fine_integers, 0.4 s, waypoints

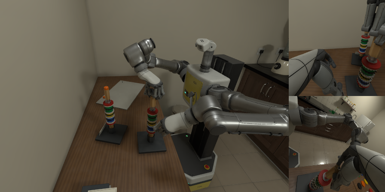R 498 250 326, 0 1 -100, -68 74 1, 13, tips 16 30 122, 18 71 124, 6 47 80, -11 44 71. L 479 373 230, 8 -49 -87, -99 -16 0, 32, tips 14 -17 123, 16 -84 124, 7 -47 80, -11 -43 71. Base. Camera 690 834 710, -21 -83 -52, -97 23 2
49846,25049,32598,-11371,29219,140,1266,1635,3030,12214,1790,7103,12395,631,4729,7983,-1075,4364,7136,47926,37301,22972,20933,-17837,5574,3162,1418,-1743,12287,1614,-8354,12443,677,-4694,7975,-1071,-4335,7085,0,0,0

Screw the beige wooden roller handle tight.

49726,25026,32548,-11787,29138,53,0,1740,4073,11936,2022,6024,11947,628,4730,7689,-1074,4366,6843,47908,37209,23023,20924,-17842,5585,3147,1420,-1668,12311,1608,-8400,12372,679,-4668,7933,-1069,-4305,7068,10,-2,0
